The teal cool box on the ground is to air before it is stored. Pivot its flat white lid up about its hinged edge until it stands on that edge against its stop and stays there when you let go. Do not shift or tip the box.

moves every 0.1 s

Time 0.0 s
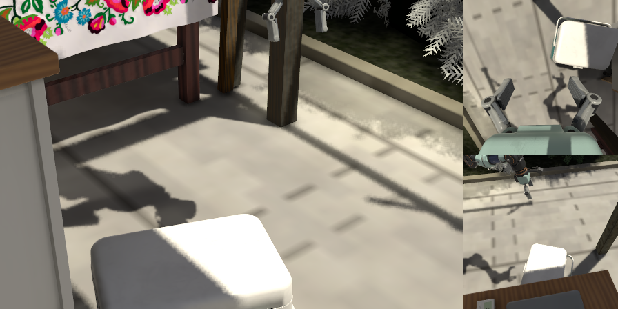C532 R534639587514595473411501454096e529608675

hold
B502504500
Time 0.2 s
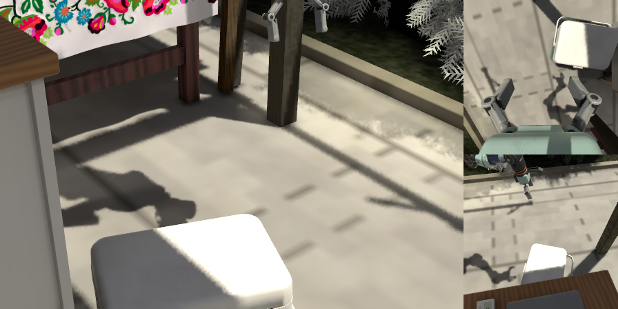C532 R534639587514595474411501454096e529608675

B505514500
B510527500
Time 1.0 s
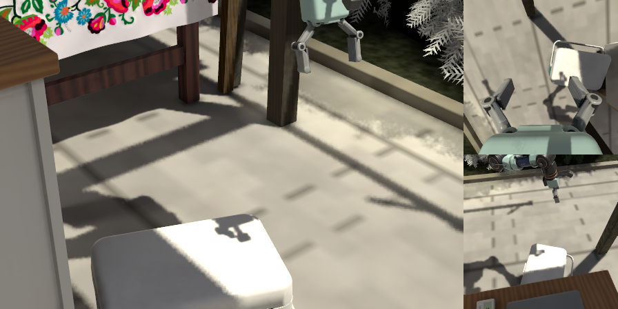C532 R546639549514595473411501454096e540608639

B516540500
B511528500
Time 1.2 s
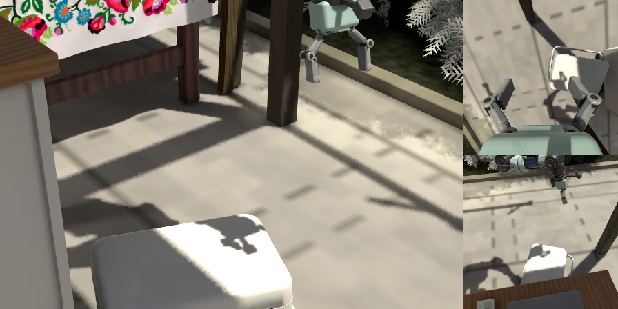C532 R549638540514595473411501454096e544608630

B506515500
hold
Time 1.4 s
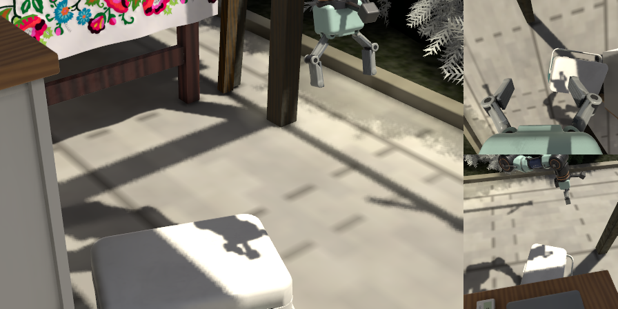C532 R550639537514595474411501454096e545608626

hold
hold
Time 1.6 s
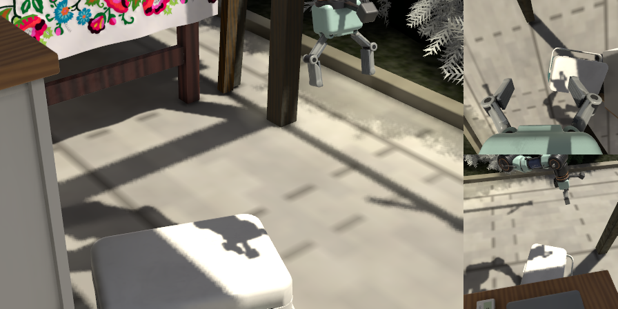C532 R549639539514595474411501454096e545608626

hold
hold
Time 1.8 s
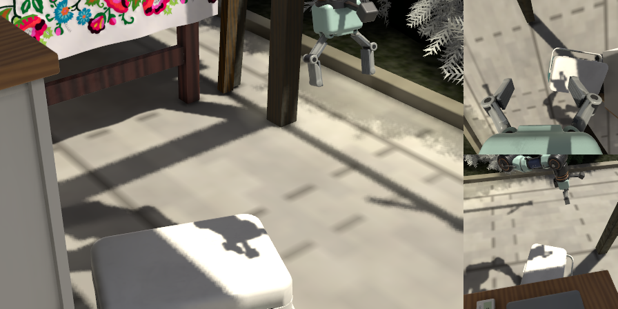C532 R549639538514595474411501454096e545608626

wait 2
R500503500e500503500
R500509500e500509500
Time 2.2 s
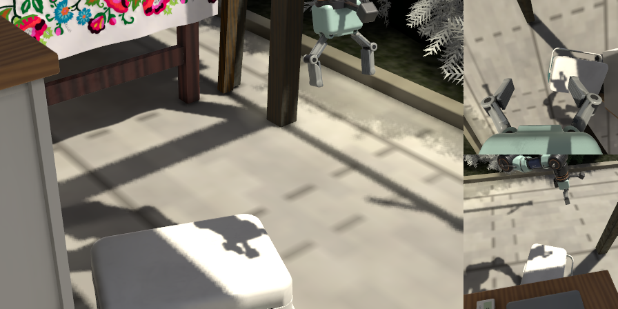C532 R549639538514595473411501454096e545608626

R500516500e500516500
R500521500e500520500
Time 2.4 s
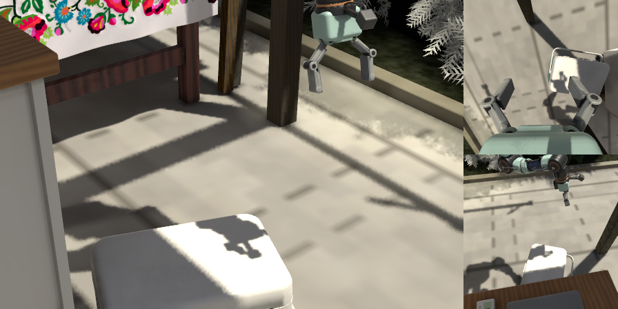C532 R549643538514595473411501454096e545612626

R500525500e500521502
R500525500e500520502
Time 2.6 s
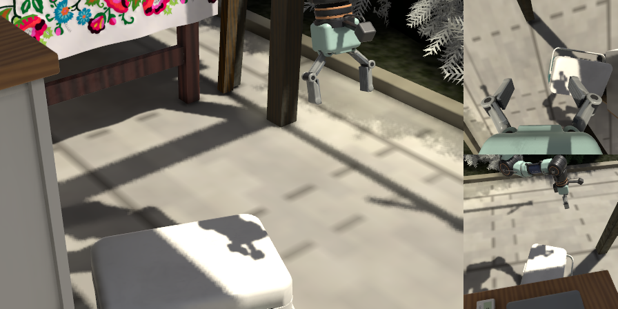C532 R549648538514595474411501454096e545616626

R500521500e500520501
R500520500e500521500
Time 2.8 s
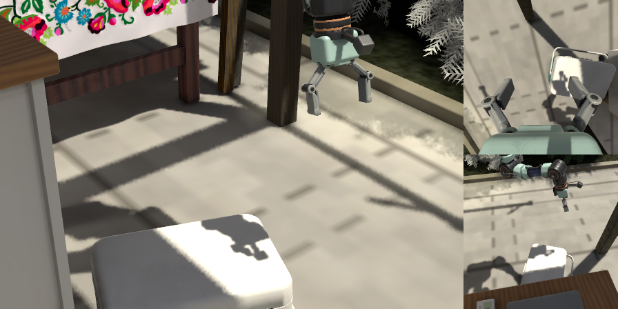C532 R549653538514595474411501454096e545621626

R500519500e500521500
R500521500e500521500
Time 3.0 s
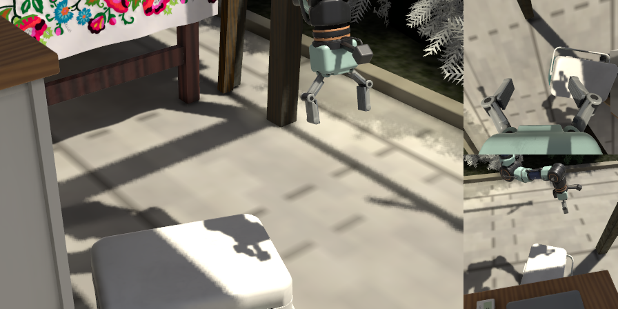C532 R549658538514595473411501454096e545625626

R500520500e500521500
R500520500e500521500
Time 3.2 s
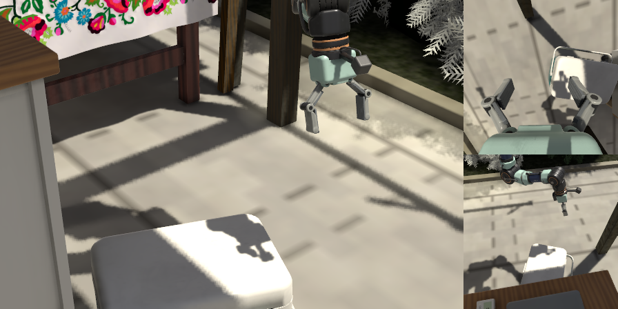C532 R549662538514595473411501454096e545630626

R500521500e500521500
R500520500e500520500
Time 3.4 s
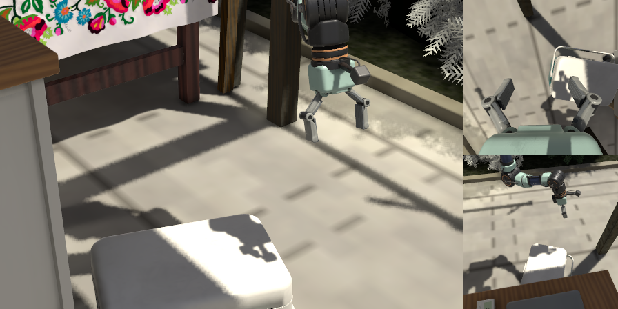C532 R549667538514595473411501454096e545635626

R500520500e500520500
R500521500e500521500
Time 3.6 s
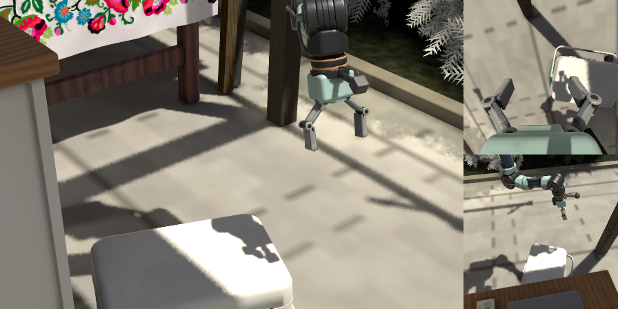C532 R549671538514595473411501454096e545639626

R500518500e500520499
R500513500e500520498
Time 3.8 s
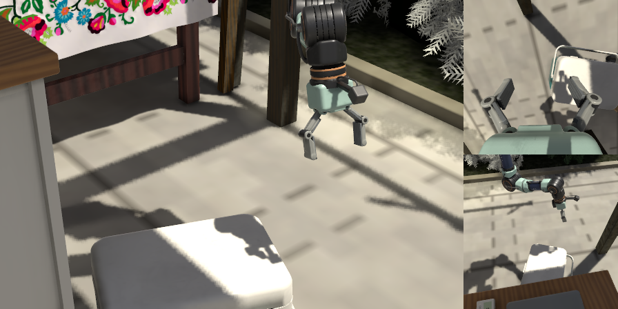C532 R549676538514595474411501454096e545644626

R500505500e500511498
hold
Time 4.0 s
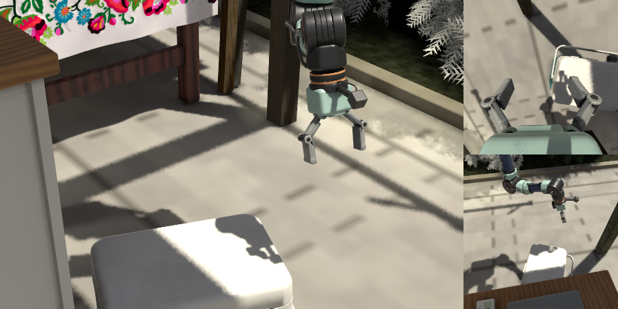C532 R549677538514595473411501454096e545647626

hold
hold
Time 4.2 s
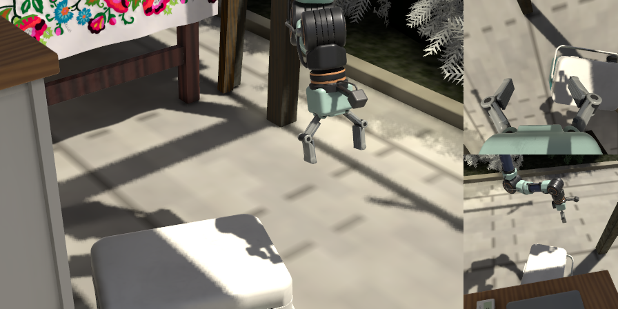C532 R549677538514595474411501454096e545647626

R500501500
hold
R496503503
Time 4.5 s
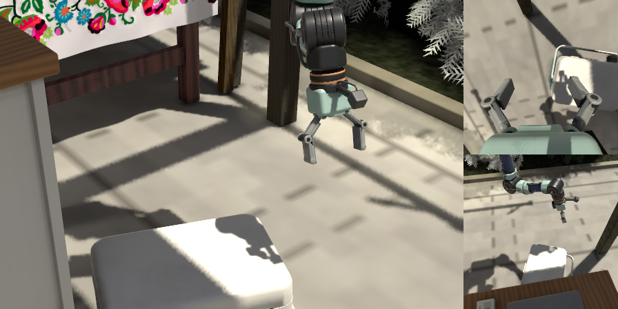C532 R549677538514595473411501454096e545646626

R489505506
R481509511499501500500
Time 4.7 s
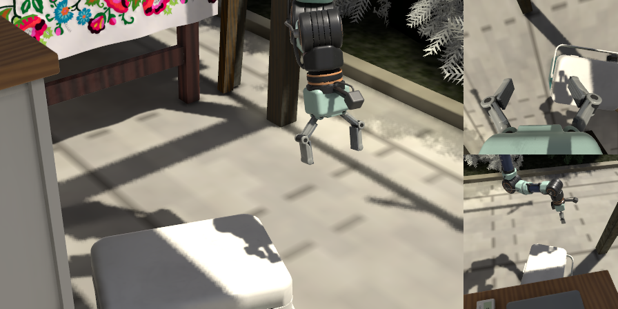C532 R547678539514595473411501454096e545647627

R473513515499502500500
R467516520499503499500
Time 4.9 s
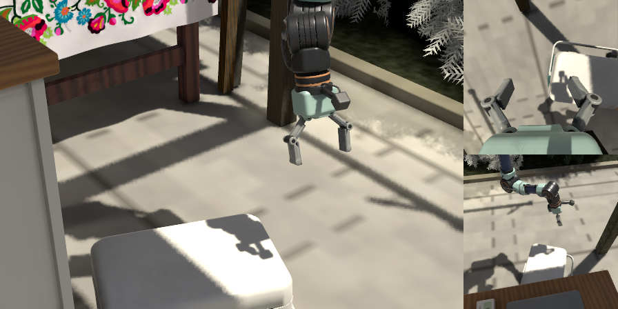C532 R541681543514595472410501456096e545647631

R462519522498503499500
R460520522498502500500
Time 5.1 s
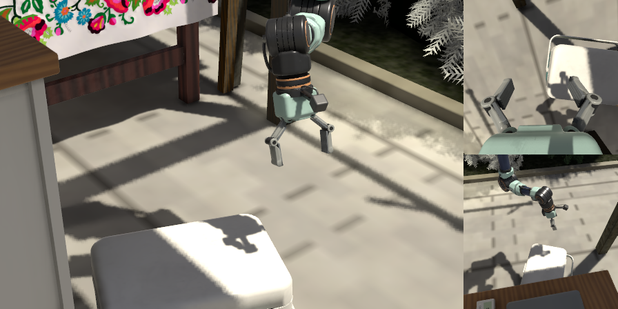C532 R533685547515594471410501457096e545647636

R460521523499502500500
R460521523499503500500
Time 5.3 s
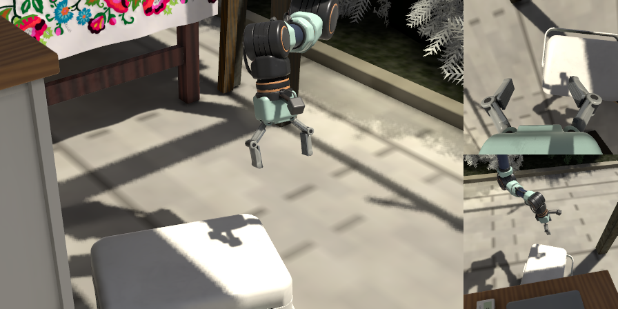C532 R524689553515594469409502459096e547647639

R460521522499503501500
R459522522499503501500
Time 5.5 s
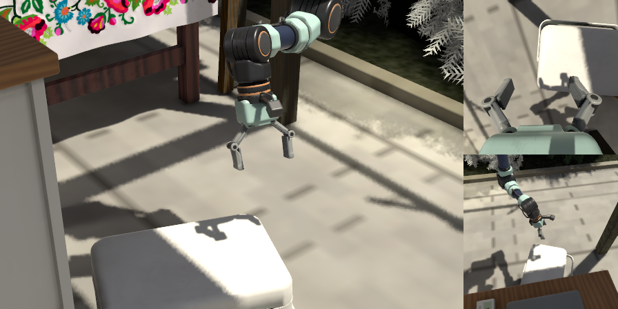C532 R515694557515594468408501461096e548647640

R459523522499503501500
R459524521498503500500
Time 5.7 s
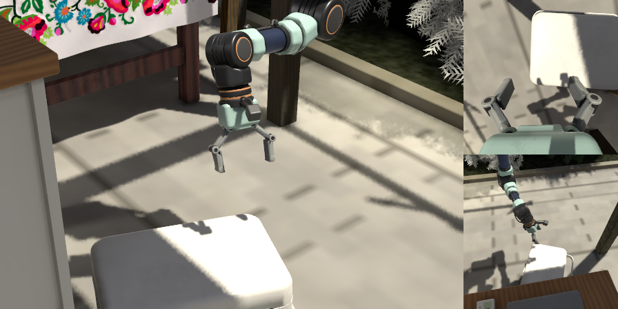C532 R506699562515593467407501462096e549647639

R460524520499503500500
R460524520499503501500
